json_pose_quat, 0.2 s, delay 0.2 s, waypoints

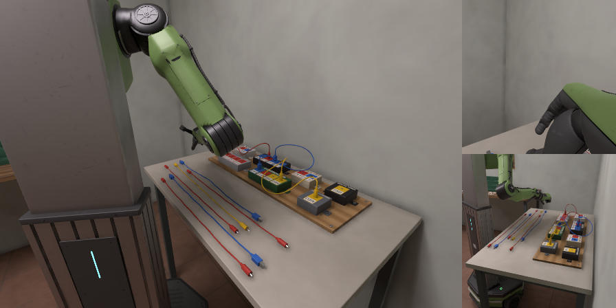R 388 -231 931, 48 40 -78, 86 -38 34, 13, tips 15 27 125, 15 66 125, 6 44 74, -10 40 66. Base. Camera -617 -307 1258, 93 -9 -36, -11 -99 -2
{"arm": {"position": [0.388, -0.231, 0.931], "rotation": [0.020, -0.761, -0.557, -0.333], "gripper": 0.013, "thumb": [0.015, 0.027, 0.125], "index": [0.015, 0.066, 0.125], "middle": [0.006, 0.044, 0.074], "ring": [-0.010, 0.040, 0.066]}, "base": [0.000, 0.000, 0.000]}

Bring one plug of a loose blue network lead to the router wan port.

{"arm": {"position": [0.388, -0.231, 0.888], "rotation": [0.021, -0.759, -0.560, -0.332], "thumb": [0.015, 0.026, 0.125], "index": [0.015, 0.067, 0.125], "middle": [0.006, 0.043, 0.074]}}
